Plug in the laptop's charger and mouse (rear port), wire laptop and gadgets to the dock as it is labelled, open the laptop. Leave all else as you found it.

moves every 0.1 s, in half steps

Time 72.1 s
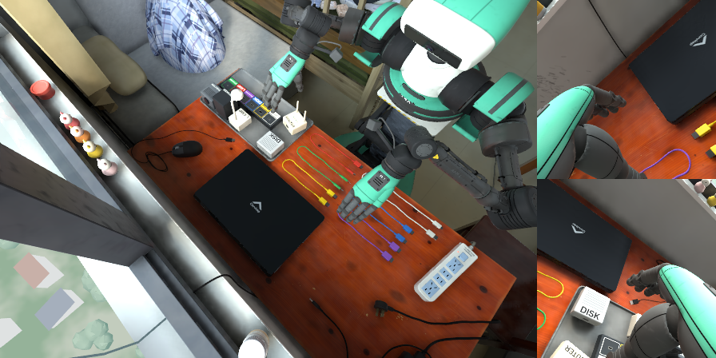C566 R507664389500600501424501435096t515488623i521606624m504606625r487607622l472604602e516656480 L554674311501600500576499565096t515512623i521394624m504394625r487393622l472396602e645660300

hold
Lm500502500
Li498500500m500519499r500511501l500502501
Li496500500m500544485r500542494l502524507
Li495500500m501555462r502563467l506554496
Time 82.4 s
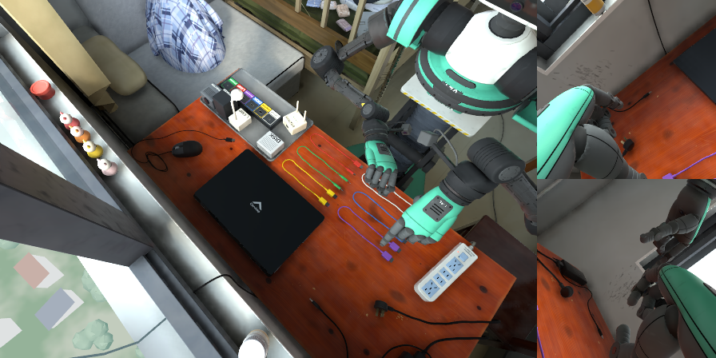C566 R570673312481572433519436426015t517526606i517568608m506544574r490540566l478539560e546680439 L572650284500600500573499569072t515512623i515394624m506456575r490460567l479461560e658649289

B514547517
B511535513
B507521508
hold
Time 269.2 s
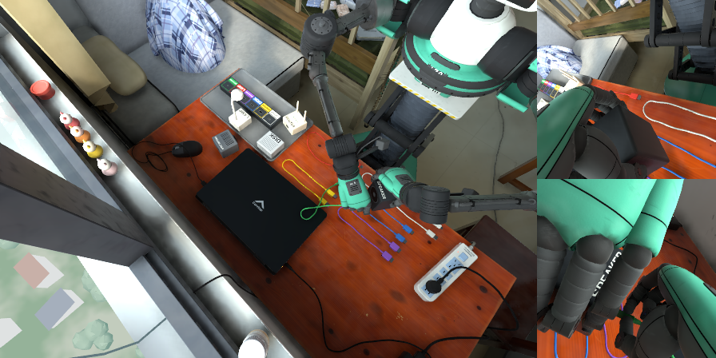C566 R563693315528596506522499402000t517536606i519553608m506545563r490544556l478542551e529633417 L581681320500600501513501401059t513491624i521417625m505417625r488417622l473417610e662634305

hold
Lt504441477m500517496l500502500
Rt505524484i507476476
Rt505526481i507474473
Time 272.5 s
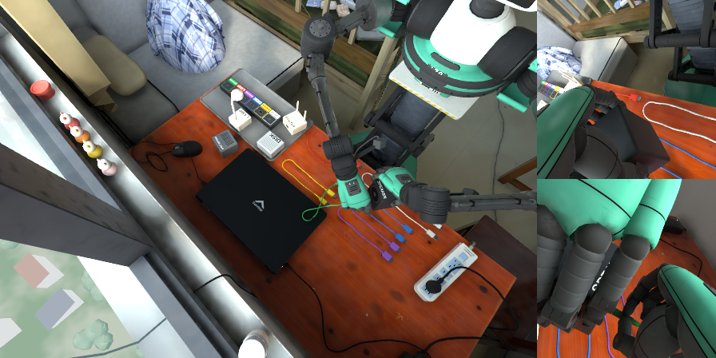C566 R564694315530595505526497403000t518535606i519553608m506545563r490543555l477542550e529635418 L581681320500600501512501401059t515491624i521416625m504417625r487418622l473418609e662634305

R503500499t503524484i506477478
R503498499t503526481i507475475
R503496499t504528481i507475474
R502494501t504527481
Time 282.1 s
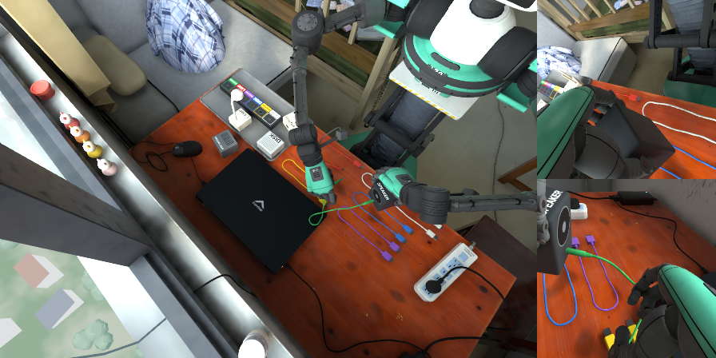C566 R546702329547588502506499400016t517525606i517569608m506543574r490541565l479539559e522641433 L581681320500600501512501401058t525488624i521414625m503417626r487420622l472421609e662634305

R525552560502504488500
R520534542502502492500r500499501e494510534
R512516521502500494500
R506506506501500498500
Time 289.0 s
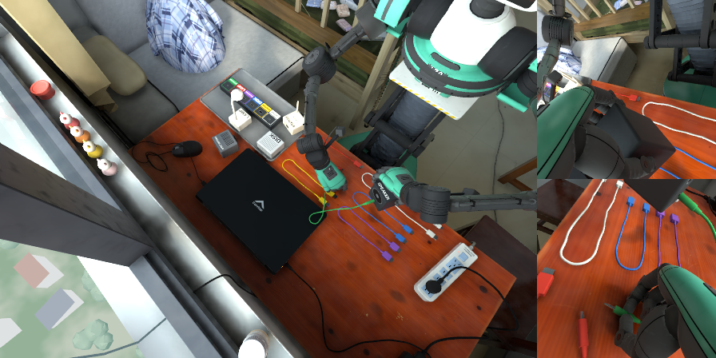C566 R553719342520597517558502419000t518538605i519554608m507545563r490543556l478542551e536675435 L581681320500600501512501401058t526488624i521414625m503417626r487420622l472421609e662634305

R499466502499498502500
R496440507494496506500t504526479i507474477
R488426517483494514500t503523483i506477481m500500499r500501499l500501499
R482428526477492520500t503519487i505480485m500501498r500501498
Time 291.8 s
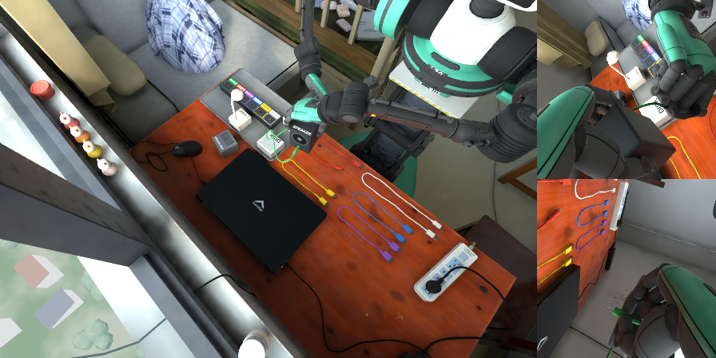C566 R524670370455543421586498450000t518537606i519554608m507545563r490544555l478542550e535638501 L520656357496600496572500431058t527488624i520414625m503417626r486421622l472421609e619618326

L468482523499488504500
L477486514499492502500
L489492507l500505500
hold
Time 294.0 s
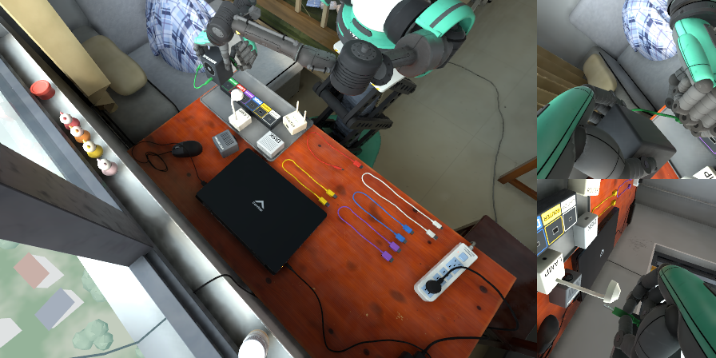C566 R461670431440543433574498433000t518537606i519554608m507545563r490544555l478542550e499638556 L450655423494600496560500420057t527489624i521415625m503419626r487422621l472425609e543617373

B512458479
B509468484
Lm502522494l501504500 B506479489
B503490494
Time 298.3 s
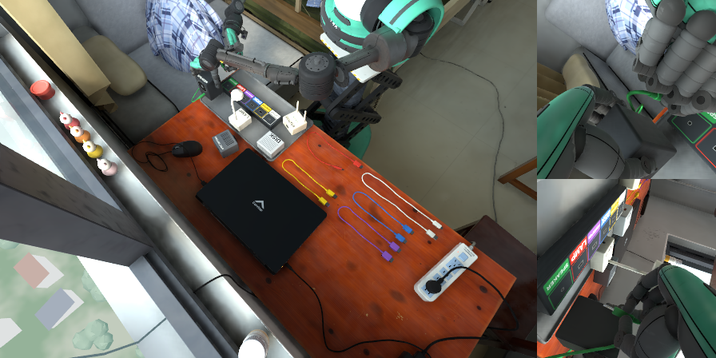C566 R448688446437542435571498429000t518537606i519554608m507545563r490544555l478542550e495654568 L436693437493600496555501417058t527489624i522415625m504418626r487422621l473425609e526635383

L506532495
L503530497500502500500
L503520499
L502514501
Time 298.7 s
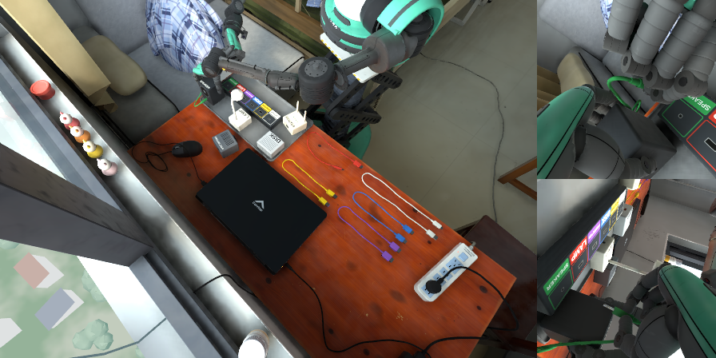C566 R448688446437542435571498429000t518537606i519554608m507545563r490544555l478542550e495654568 L437700437492600496554500416058t527489624i522415625m504418626r487422621l473425609e526639383

L500510500
L500508500e499498502
L502506501
L502504501
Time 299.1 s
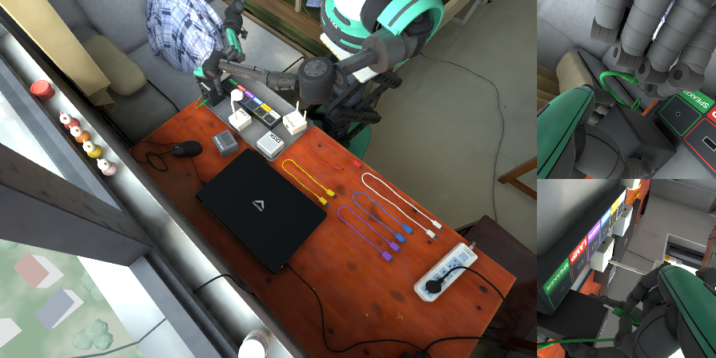C566 R448688446437542435571498429000t518537606i519554608m507545563r490544555l478542550e495654568 L437702437492600496554501416058t527489624i522415625m504418626r487422621l473425609e526640383

L500504500
hold
hold
L502504501
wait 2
L500498500
hold
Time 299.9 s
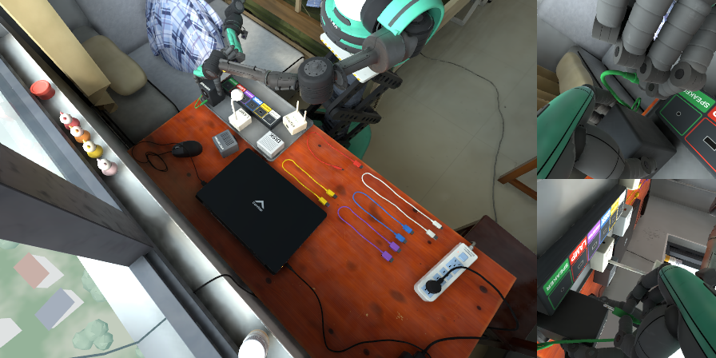C566 R448688446437542435571498429000t518537606i519554608m507545563r490544555l478542550e495654568 L437702437492600496554500416058t527489624i522415625m504419626r487422621l473425609e526640384

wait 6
Lt497439473m501521494l500504500
Lt497449484i499533494m500516496r501503500l500499501
Lt494479498i499512500m500502499r500494501l499490501
Rt503514492 Lt490505501i499495501m500491500r500487500l499484499
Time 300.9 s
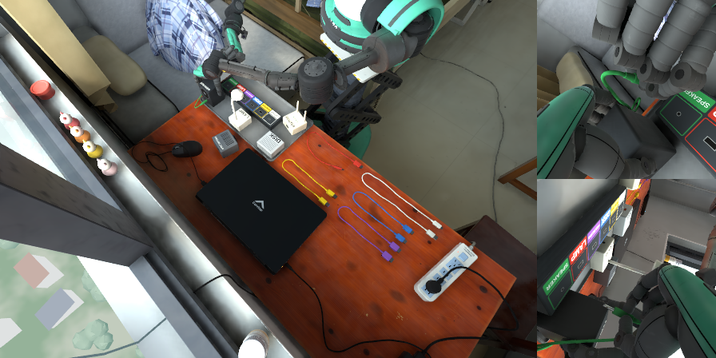C566 R448688446437542435571498429000t518537606i519554608m507545563r490544555l478542550e495654568 L437702437492600496554501416060t525490625i521414626m503417626r487418622l472419610e526640384

Lt489509500i500493500m501489500r500487500l500485498
Lt489510499i500493499m501490499r500491499l501491498
Lm500496499
Lt498502500i500499500
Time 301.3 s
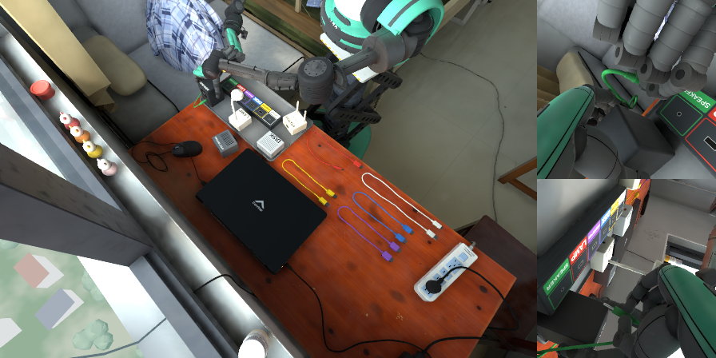C566 R448688446437542435571498429000t519537606i519554608m507545563r490544555l478542550e495654568 L437702437492600496554500416078t514500624i521407625m504407625r487407621l473407608e526640384

Lt501499500m500501500l500499500
hold
hold
Lt501500500
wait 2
L503476499
L503452497501500503500
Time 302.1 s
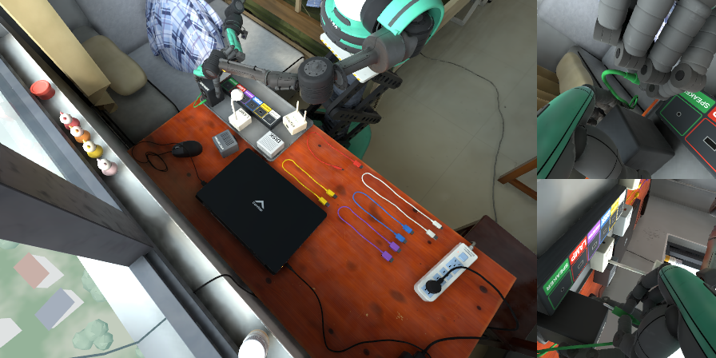C566 R448688446437542435571498429000t519537606i519554608m507545563r490544555l478542550e495654568 L437701437492600496554500416076t515499624i521408626m504408625r487407621l473406607e526639383

L503436482510504509500
L506438468520508517500
L505452458524510522500
L504474455526510523500
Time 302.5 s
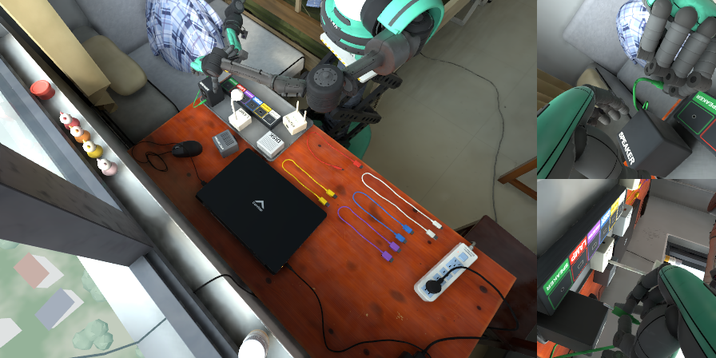C566 R449688446437542435571498429000t519537606i519554608m507545563r490544555l478542550e495654568 L437688432481598507549516414076t515499624i521408626m504408625r487407621l473406607e532639374

L504490455528510523500e542550459
L504498455528510525500e541556469
L504500455528510525500e538560480
L504502455528510525500e532562491
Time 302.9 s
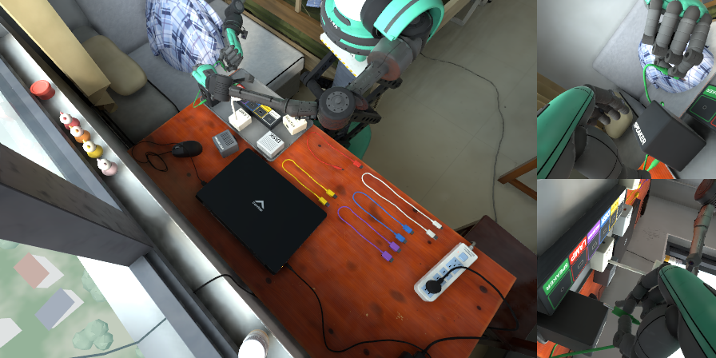C566 R448688446437542435571498429000t519537606i519554608m507545563r490544555l478542550e495654568 L437686423465589528538541417076t515499624i521408626m504408625r487407621l473406607e541650367

L504502455528510525500
L503502457526510525500
L501502465521508519500
L501502475517506514500
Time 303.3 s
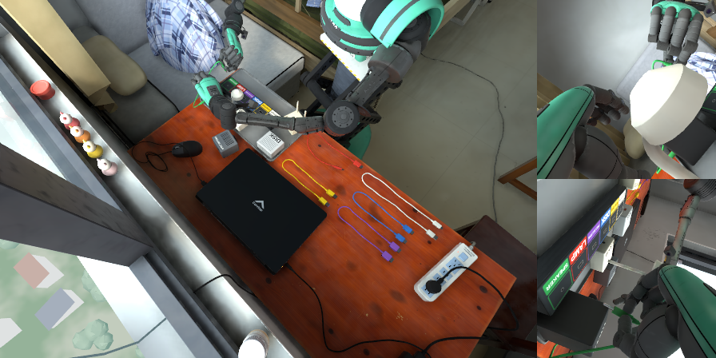C566 R448688446437542435571498429000t519537606i519554608m507545563r490544555l478542550e495654568 L437686415453576545524561424076t515499624i521408626m504408625r487407621l473406607e545661368

L501500490508504507500
hold
hold
L500500500500500500500
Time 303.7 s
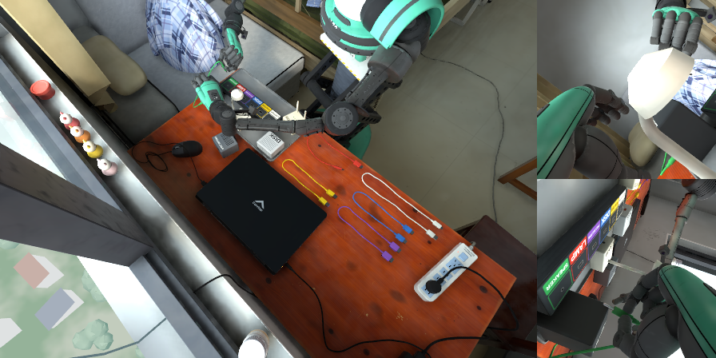C566 R448688446437542435571498429000t519537606i519554608m507545563r490544555l478542550e495654568 L437686414451572549520564426076t515499624i521408626m504408625r487407621l473406607e545663369

hold
hold
hold
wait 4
R501516496495500509500
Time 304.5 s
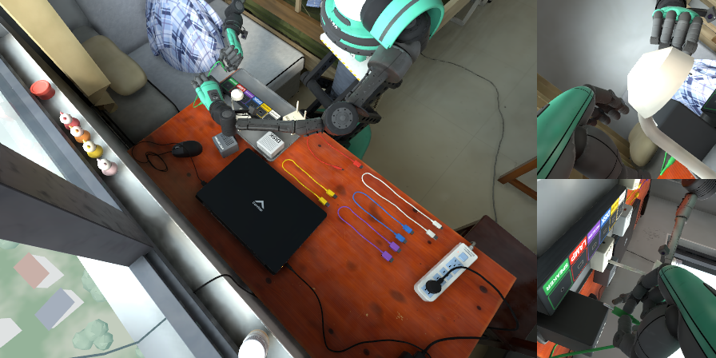C566 R448688446437542435571498429000t519537606i519554608m507545563r490544555l478542550e495654568 L437686414451572549520564426076t515499624i521408626m504408625r487407621l473406607e545663369

R502534494490498518500
R502550492487498523500 L499500502
R502556492484498524500
R504550495488498519500
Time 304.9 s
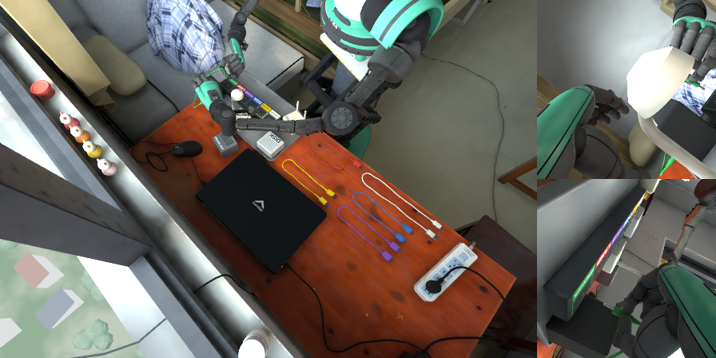C566 R448696444432526431572502430000t519537606i519554608m507545563r490544555l478542550e504671565 L437686414451572549520564426076t515499624i521408626m504408625r487407621l473406607e545663369

R503536497495498511500
R501518498t501514492
hold
hold
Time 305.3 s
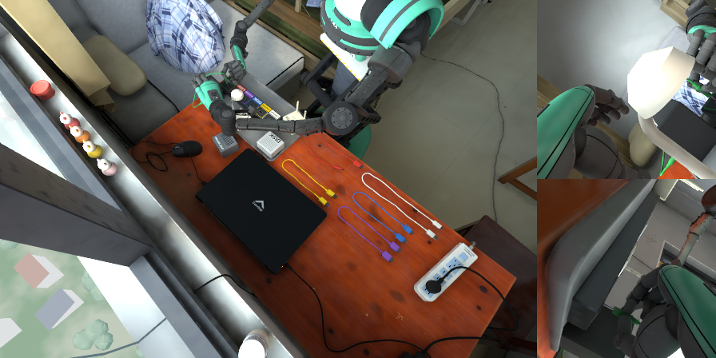C566 R449701444432521430572504431000t519537606i519554608m507545563r490544555l478542550e510678562 L437686414451572549520564426076t515499624i521408626m504408625r487407621l473406607e545663369

hold
R500494500506500495500
R498492499509500490500e460460513
R496494499507500492500
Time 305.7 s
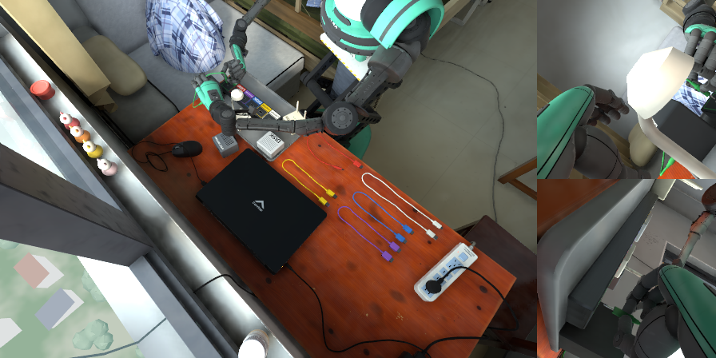C566 R449700443432526431572504431000t519537606i519554608m507545563r490544555l478542550e506674563 L437686414451572549520564426076t515499624i521408626m504408625r487407621l473406607e545663369

hold
hold
hold
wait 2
R500502500501502498500
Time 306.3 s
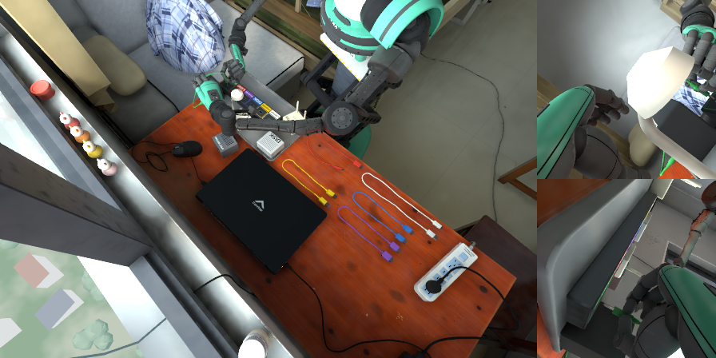C566 R448701443433528431572503431000t519537606i519554608m507545563r490544555l478542550e504672564 L437686414451572549520564426076t515499624i521408626m504408625r487407621l473406607e545663369

R499504502499502496500
R499504502
R500504500499500497500
R500504500
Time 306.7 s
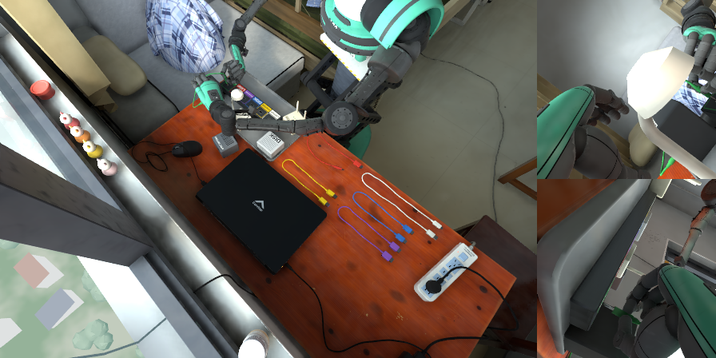C566 R448702444433529432572501430000t519537606i519554608m507545563r490544555l478542550e505673563 L437686414451572549520564426076t515499624i521408626m504408625r487407621l473406607e545663369

R500504500
R500506500
R502506501 L500498500
R502506501
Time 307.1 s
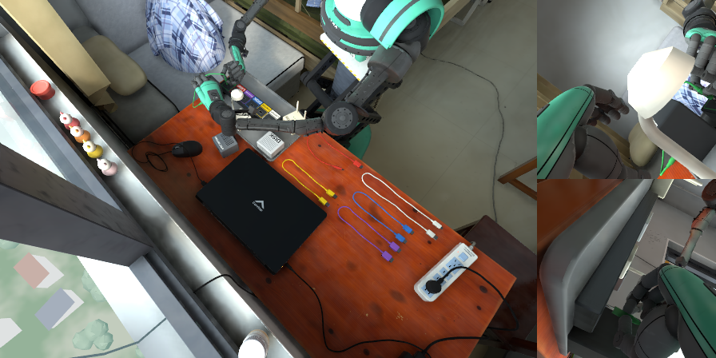C566 R448703444433529432572501430000t518537606i519554608m507545563r490544555l478542550e505674563 L437686414451572549520564426076t515499624i521408626m504408625r487407621l473406607e545663369

R501506503
R503508503t502516490i504483487
R503508503t502520488i504481485 L500500500
Rt503522485i505478482
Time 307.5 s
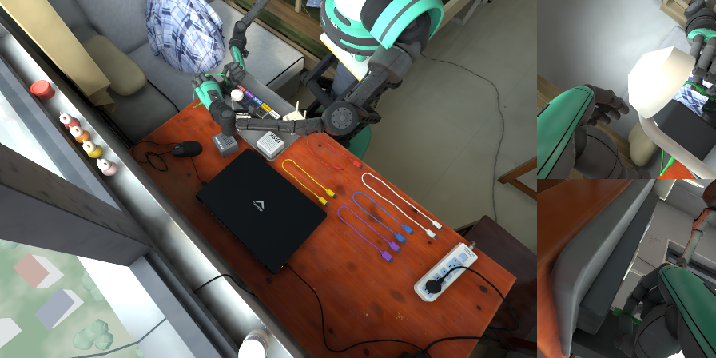C566 R449704444433529431572501430000t518537606i519554608m507545563r490544555l478542550e506675563 L437686414451572549520564426076t515499624i521408626m504408625r487407621l473406607e545663369

R501504503t504525482i506476479
R501502503t505527479i507474476
Rt505528478i507474475
Ri507473474
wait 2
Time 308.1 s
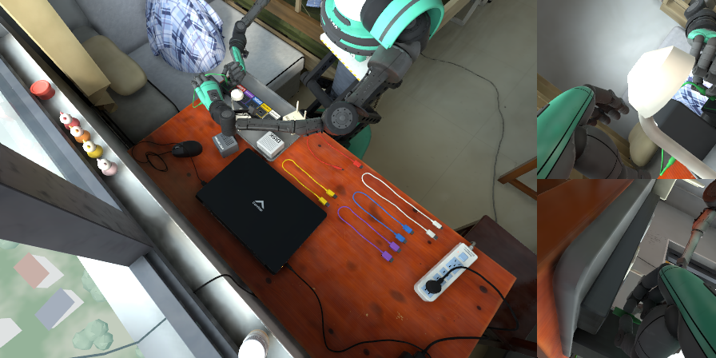C566 R448704444433529432572501430000t518538606i519554608m507545563r490544555l478542550e506675563 L437686414451572549520564426076t515499624i521408626m504408625r487407621l473406607e545663369

R500502500
hold
R500504500
R501506503
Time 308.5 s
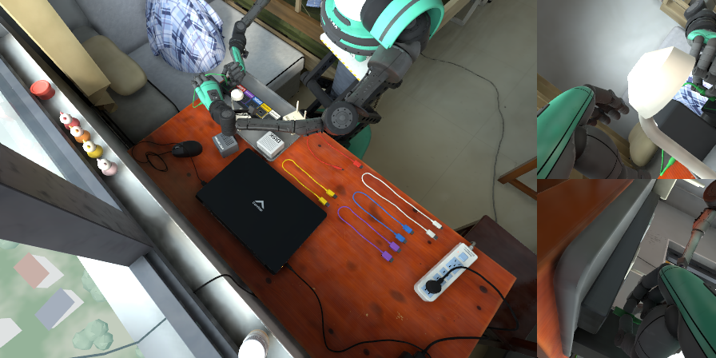C566 R448704444433529431572501430000t518538606i519554608m507545563r490544555l478542550e506675563 L437686414451572549520564426076t515499624i521408626m504408625r487407621l473406607e545663369

R501510503
R499512502499500497500
R499512502
R499514502499500497500
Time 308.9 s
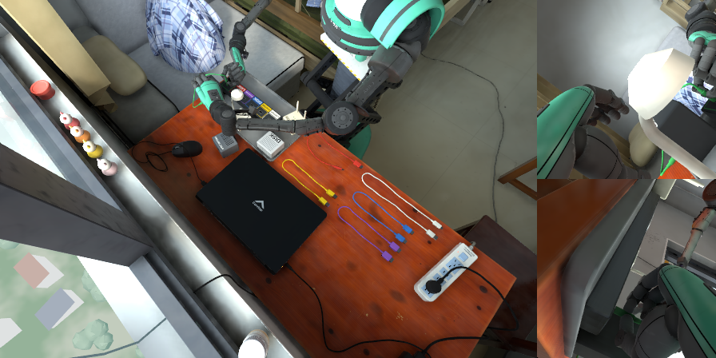C566 R448705444433528431572500430000t517538606i519554608m507545563r490544555l478542550e507676562 L438686414451572549520564426076t515499624i521408626m504408625r487407621l473406607e545663369

R497516501499500497500
R497516503499500496500
R497514503
R495516503499500497500
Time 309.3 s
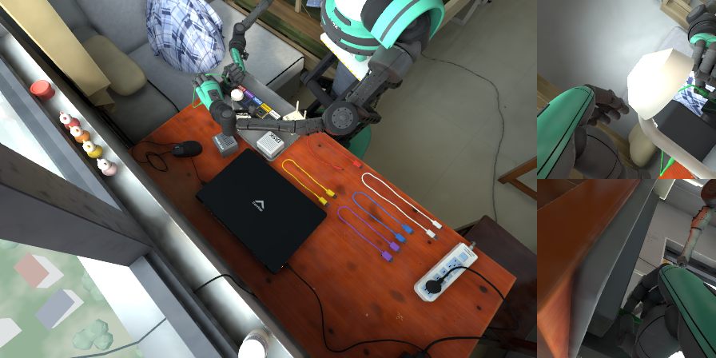C566 R448706444434529431572498430000t517539606i519555608m507545563r490544555l478542550e508678561 L438686414451572549520564426076t515499624i521408626m504408625r487407621l473406607e545663369

R495518503499500497500
R495520503499500497500
Rt506526478i507472476
hold
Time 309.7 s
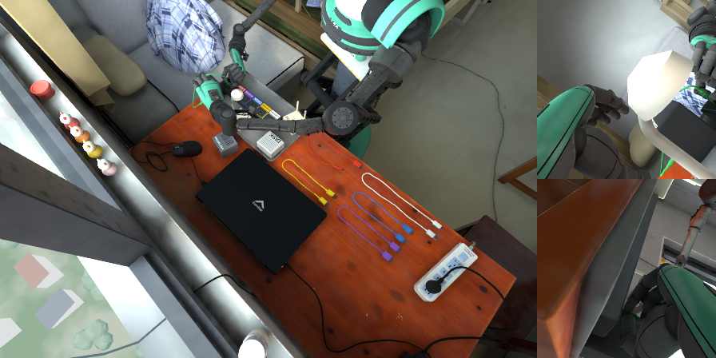C566 R448706444434528430572496431000t515540605i519556608m507545563r490544555l478542550e509679560 L438686414451572549520564426076t515499624i521408626m504408625r487407621l473406607e545663369

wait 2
R495510503t504517488i504481487
R495502503t501503498i501496498
Rt500499500i500501500
R496502501t500498500
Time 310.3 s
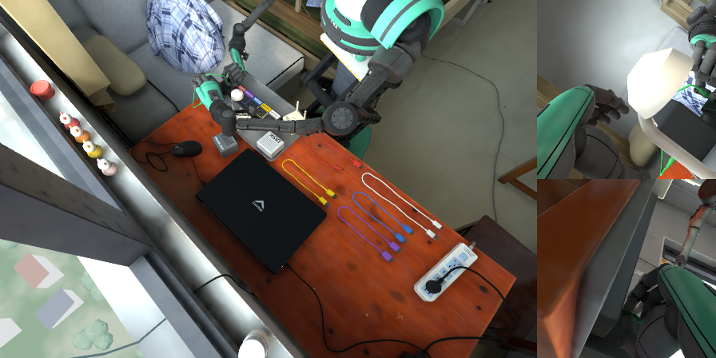C566 R448706444434529430572496431000t515539605i519557608m507545563r490544555l478542550e509679561 L437686414451572549520564426076t515499624i521408626m504408625r487407621l473406607e545663369

R496502501t500498500i500501500
Rt500497500i500501500
Rt501493500i499506499m500499503r500498502l501498502
Rt502491503i499509499m500498507r500499504l500499503
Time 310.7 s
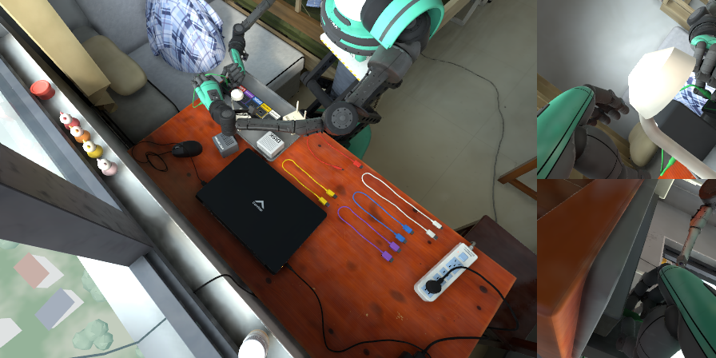C566 R448707444434529430572496431001t515536605i518560608m507545563r490544555l478542550e509679561 L437686414451572549520564426076t515499624i521408626m504408625r487407621l473406607e545663369

Rt502493502i499509499m500498507r500498507l501498506
Rt501496501i499503500m500499507r500500504l500499504
R506494506501502498500t501497499i500501500m500500505r500500502l501498503 L500484500
R516486517502502494500i500499500r500500502l501499503e503474524 L500458500
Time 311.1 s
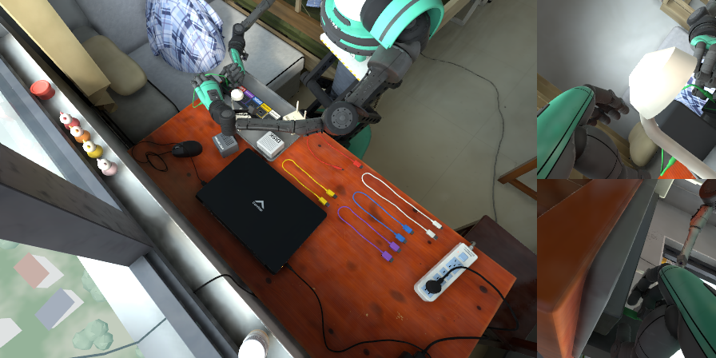C566 R448706445434529431571496430013t517528606i517568608m507543572r490542562l478539556e509678561 L437685414451572549520564426076t515499624i521408626m504408625r487407621l473406607e545663369

R522480524501504490500e502462534 L503428499499500497500
R520478523502506486500r500500502 L506408500496500492500
R516480517504506480500r500500502l500500501 L509412497492502485500e493436477
R511482512505508478500 L513436493487504475500
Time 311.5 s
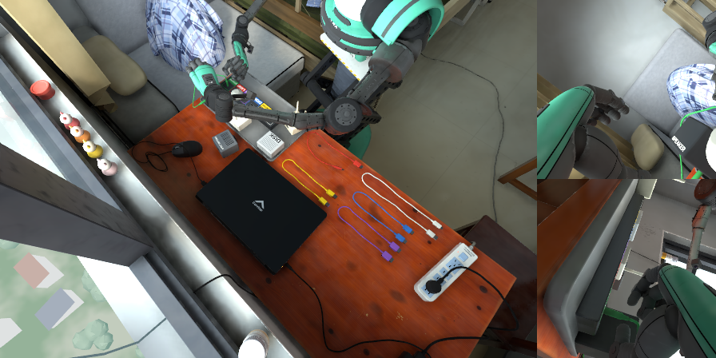C566 R452702450435538434568490427014t517526606i517568607m507543574r490542564l479539559e508669568 L438668413456576547523561424076t515499624i521408626m504408625r487407621l473406607e544653365

R503484509505510476500m500500501r500499501 L516462490483504467500
R500488508504510474500r500499501 L519480491484502464500
R498486506504510474500 L518488491484502464500
R499488504505510476500 L517494493482502465500
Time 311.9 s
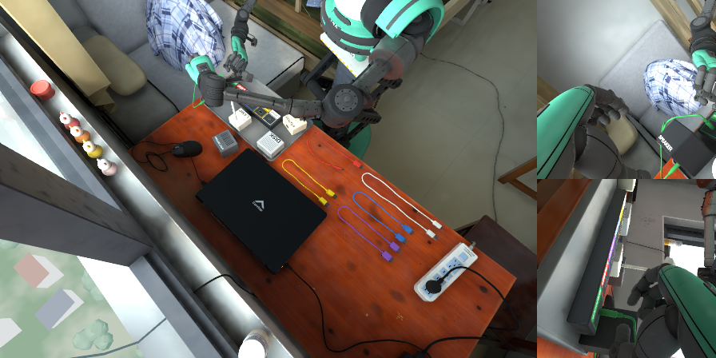C566 R452700452439552440560481422014t517526606i517568607m507543574r490541566l479538559e502658571 L443663411478589539535544417076t515499624i521408626m504408625r487407621l473406607e541641364

R499488504505510476500 L519496493481502467500
R499488504504510474500 L519496493481500467500
R497488503504512474500 L519498491479496466500
R497488503503512476500 L519498491478492468500
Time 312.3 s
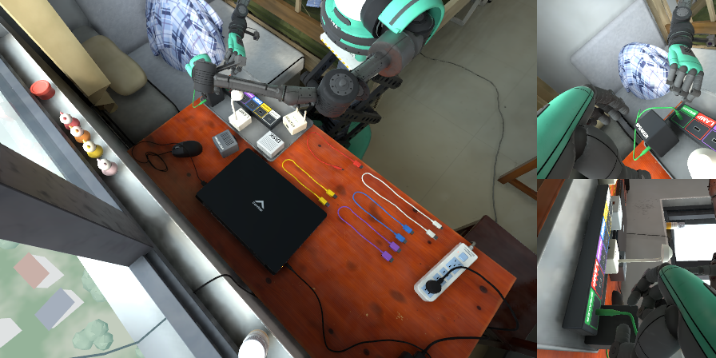C566 R452698453445564447550474417014t517526606i517568607m507543574r490541566l479539559e496647571 L448663409501597526544523413076t515499624i521408626m504408625r487407621l473406607e536633368

R497488503503512476500 L519498491478490470500e493462510
R497488503505512476500 L519498493475488473500
R496488505505512476500 L519498493474484475500
R496488505503514476500 L519498493474482477500
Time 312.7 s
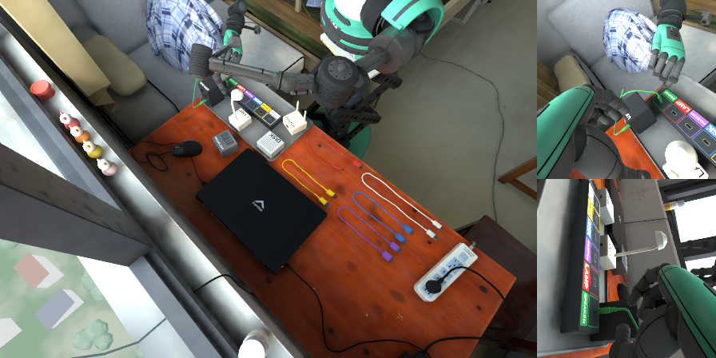C566 R451696454452575454537470412014t517526606i517568607m507543574r490541566l479539559e493641571 L452663406519598510554498416076t515499624i521408626m504408625r487407621l473406607e535626370

R499490504503514476500 L519498493472480481500
R497490503503514476500 L519500493472480483500
R497490503503514476500 L519500493473478485500
R497488503503516476500 L516500495473476487500
